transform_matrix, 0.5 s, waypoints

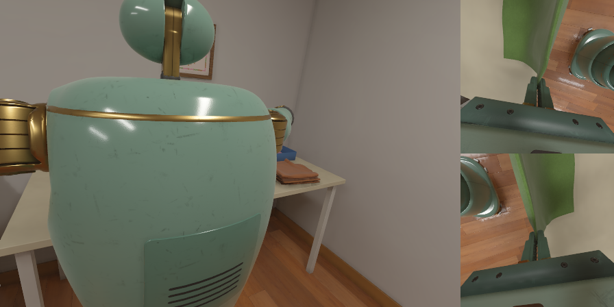R 379 -213 157, 25 0 -97, 97 0 25, 4. L 384 41 158, 26 0 -96, -96 1 -26, 5. Base. Camera -394 134 564, 80 -51 -31, -50 -86 11
right matrix: -0.003 0.969 0.248 0.379 1.000 0.002 0.003 -0.213 0.002 0.248 -0.969 0.157; gripper: 0.004
left matrix: -0.009 -0.965 0.264 0.384 -1.000 0.009 -0.003 0.041 0.000 -0.264 -0.965 0.158; gripper: 0.005
base: 0.000 0.000 0.000

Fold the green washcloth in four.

right matrix: -0.003 0.970 0.242 0.366 1.000 0.003 -0.001 -0.212 -0.002 0.242 -0.970 0.157; gripper: 0.000
left matrix: -0.009 -0.966 0.257 0.371 -1.000 0.009 -0.002 0.042 0.000 -0.257 -0.966 0.158; gripper: 0.000
